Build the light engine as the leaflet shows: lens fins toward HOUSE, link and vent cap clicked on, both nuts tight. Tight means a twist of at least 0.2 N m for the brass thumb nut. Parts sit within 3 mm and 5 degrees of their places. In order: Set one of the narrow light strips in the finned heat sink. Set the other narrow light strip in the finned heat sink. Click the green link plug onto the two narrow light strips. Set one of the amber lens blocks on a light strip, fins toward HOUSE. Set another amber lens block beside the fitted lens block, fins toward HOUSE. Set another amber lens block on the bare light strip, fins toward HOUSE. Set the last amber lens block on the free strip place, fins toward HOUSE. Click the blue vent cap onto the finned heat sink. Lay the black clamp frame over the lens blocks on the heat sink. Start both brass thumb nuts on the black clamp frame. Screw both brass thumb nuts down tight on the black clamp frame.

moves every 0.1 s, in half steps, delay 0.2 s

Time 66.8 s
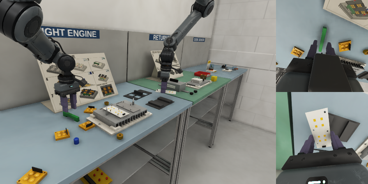C519 R545579493500600500479500402055e595453514 L426583424500600500554500584033e430491351

R452482444500420500500e455520511
R453482446500418500500
R453484446499418498500
R453486446499420498500
R453486446500420500500
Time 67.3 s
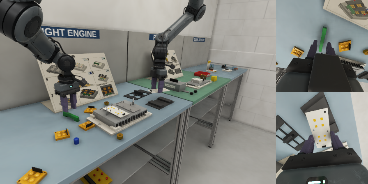C519 R532573478500600500554500416055e585459516 L426583424500600500554500584033e430491351

R455488445500418500500
R455490445500418500500e420526497
R452490444500420500500
R450490443500420500500
R450494439500422500500
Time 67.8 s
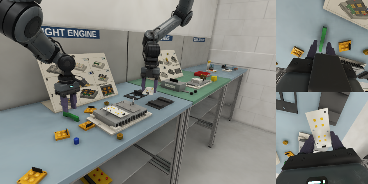C519 R519570462500600500598500480055e567467516 L426584424500600500554500584033e430491351

R447496438500424500500
R445498437500428500500e396518466
R444504435500432500500
R445518437500442500500
R451532441500454500500
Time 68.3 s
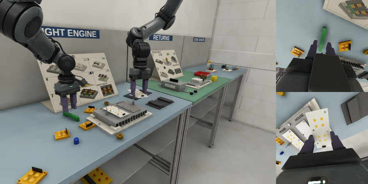C519 R504569445500600500586500552055e540473510 L426583424500600500554500584033e430491351

R472536464500474500500
R491532489
R500520500
R500508500
R498504501
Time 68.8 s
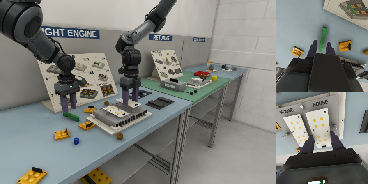C519 R496577435501600500568500574055e525478499 L426583424500600500554500584033e430491351

hold
hold
R502500499
hold
R500500500
hold
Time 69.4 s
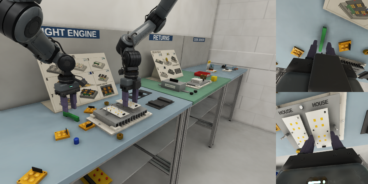C519 R495578435500600500568500573055e526478498 L426583424500600500554500584033e430491351

hold
R500504500 L500522500
R500506500498500501500 L502542499
R502508499 L504540498
R500508500 L502530499501500502500
R499508498 L500516500
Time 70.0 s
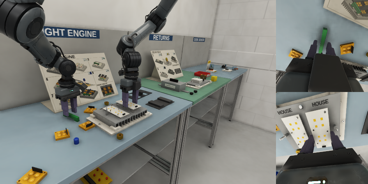C519 R496579435500600499568501573055e526478498 L426589424501600500554500584033e431491352

R499510498 L500506500
R500512500
R500512500
hold
hold
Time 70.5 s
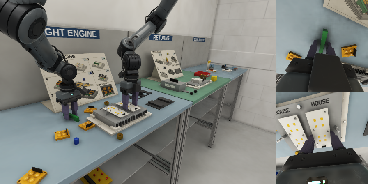C519 R495582435500600499568501573055e526479498 L426593424500600500554500584033e432492353

R500502500498500501510 L500500500500500500467
R500502500498500501506
hold
hold
hold
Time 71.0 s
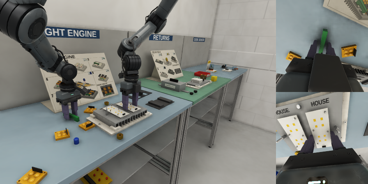C519 R495582435500600499568501574062e526479498 L426593424500600500554500584031e432492353

hold
R500496500 L502496499
R500480500 L506476499500502500500
R501458502 L517454499500506500500
R502436514500506500500 L542442497500524500500
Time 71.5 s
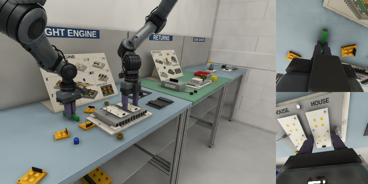C519 R496582435500600498568501574061e526479498 L427591424500600500554500584012e432492353

R503424532502516499500 L569442494498544501500e499498492
R506440556502532499500 L585450496497558499500e498498501
R508466575502548499500 L585460496497564499500e501500508
R509486583501558497500 L588468497499570498500e504504514
R510498580499562498500 L587472495500572500500e504506520
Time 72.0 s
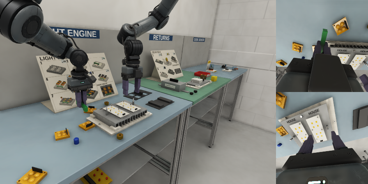C519 R496566444499600499580501560061e530474506 L442576423500600500581500559012e432491349

R510504579500562500500 L585476494500572500500
R510510579502560499500 L585478496498574501500e499500538
R508514579502552499500 L585482496498574501500e485490556
R506516576500542500500 L585486496499572498500e479484572
R505514559500526500500 L591490494499568498500e483482583
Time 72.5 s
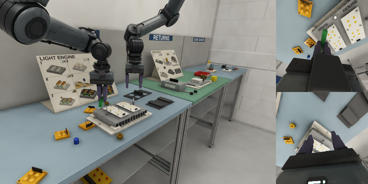C519 R499566466500600500600500506061e547468515 L467569422499600501600501493012e432492355

R504510540500512500500 L595496492498564501500e496482593
R502506521 L591514494498556501500e517490582
L581532496499544498500e534504553
R501500497 L550538496499524498500
L517536499
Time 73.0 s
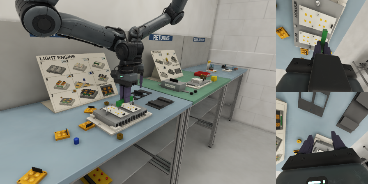C519 R500569478500600500599500489061e554465518 L492570421499600500578501437012e431488377

L500524500
L500510500
L502504499
hold
hold
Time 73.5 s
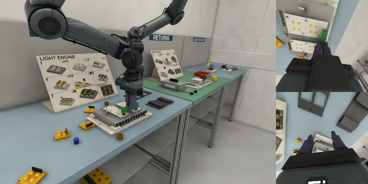C519 R500569478500600500599500489061e554465518 L496577420500600500574500432012e434490380

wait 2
L498502501
L498504501
L498506501
L499508503
L501508502
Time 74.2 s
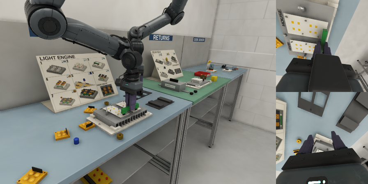C519 R500569478500600500599500489061e554465518 L496578421500600500574500432012e434490380

L500508500
L500510500
L498514501
L499520498
L497524499
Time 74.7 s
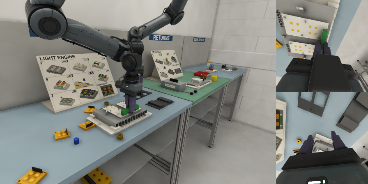C519 R500569478500600500599500489061e554465518 L496579421500600500574500432012e434490380

L497526499
hold
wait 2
L497514499
L497506499
L497500499
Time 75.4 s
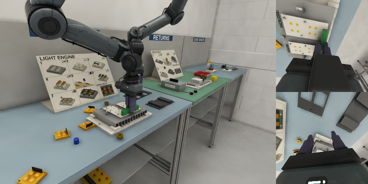C519 R500569478500600500599500489061e554465518 L496580421500600500573500432012e435490380

L497496499
hold
hold
L500500500500500500500
hold
hold
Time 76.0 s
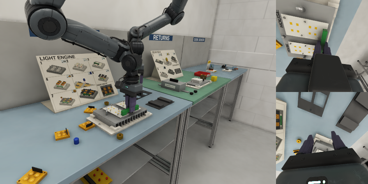C519 R500569478500600500599500489061e554465518 L496580421500600500573500432012e434490379

hold
L500500500500500500512
hold
hold
hold
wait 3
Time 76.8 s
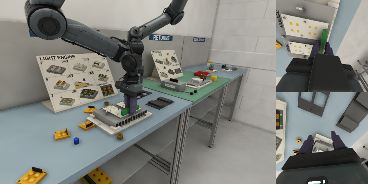C519 R500569478500600500599500489061e554465518 L496580421500600500573500432024e434490379

L496486495
L491464489498500501493
L472458466499506503500
L452464438501516502500
L434474417500524500500
L428484413498532501500
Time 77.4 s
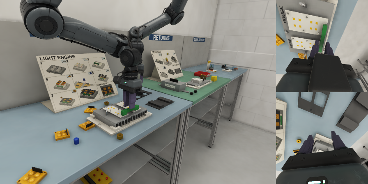C519 R500569478500600500599500489061e554465518 L493574417500600500572500431024e432489376

L431492414498536501500e426446427
L433498413500538500500e428436424
L431502414500540500500e436430421
L431504414499542498500e446426419
L433504415499542498500e457424419
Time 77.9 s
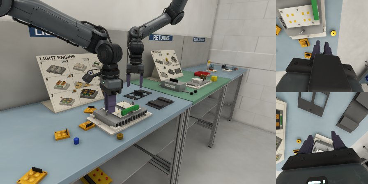C519 R500569478500600500599500489061e554465518 L475569394499600500548500412017e412476356

L434506417502542499500e477432405
L434510417502542499500e496440389
L433512413500542500500e510444391
L431514414500540500500e517446403
L430518417500536500500e517450423
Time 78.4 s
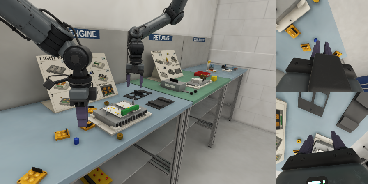C519 R500569478500600500599500489061e554465518 L456571370500600500510500400017e403457330

L434522417500532500500e519460438
L438528422502526499500e518470451
L453530440502518499500
L473530468
L488522488
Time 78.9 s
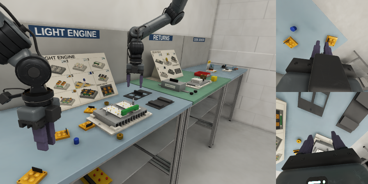C519 R500569478500600500599500489061e554465518 L437577346501600500478500402017e408445310

hold
L499502498
hold
hold
hold
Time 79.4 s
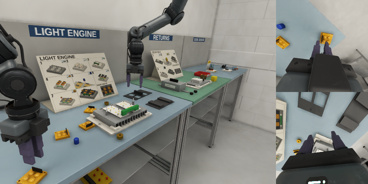C519 R500569478500600500599500489061e554465518 L434581342501600500475501403017e408445310

L501520502
L503540501
L503542501
L502532499498502501483
L500516500
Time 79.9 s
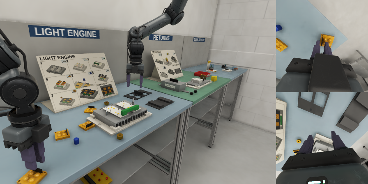C519 R500569478500600500599500489061e554465518 L434587342501600500475500403017e408449312

L500504500501500502500
hold
hold
hold
hold
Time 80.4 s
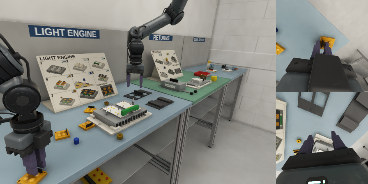C519 R500569478500600500599500489061e554465518 L434590342500600500474500403017e408453315

hold
L501498502
L507484510500498500500
L513468525500494500500
L527460549500486500500
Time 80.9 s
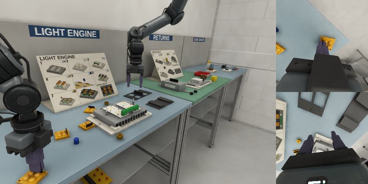C519 R500569478500600500599500489061e554465518 L435589343500600500475500403001e408452314

L542458573499478498500
L548460586500470500500e489518535
L549464590500466500500
L550468587500464500500
L552472586500460500500
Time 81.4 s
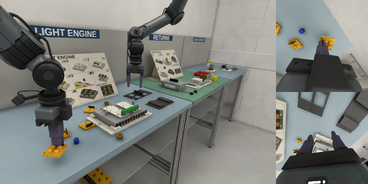C519 R500569478500600500599500489061e554465518 L444578360500600500494500400001e407453317

L550474587499458498500
L550474587499456498500
L550478587498456501500
L551480589498458501500e524564587
L551482589500458500500e530558591
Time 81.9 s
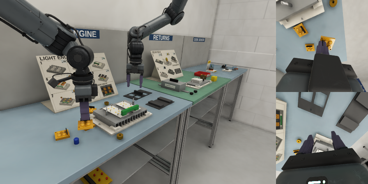C519 R500569478500600500599500489061e554465518 L458571384500600500533500406001e407465332

L551484589500460500500e538556595
L554488590498464501500
L553496593498466501500e546538607
L549514584500474500500e538520599
L538530569500482500500e538516573
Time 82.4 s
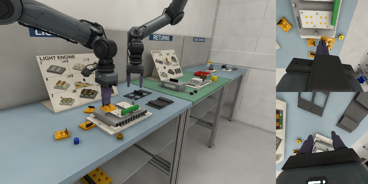C519 R500569478500600500599500489061e554465518 L473566410500600500565500424001e417482358

L523532538
L507528512
L498520501500500500500
L499510498
L500504500
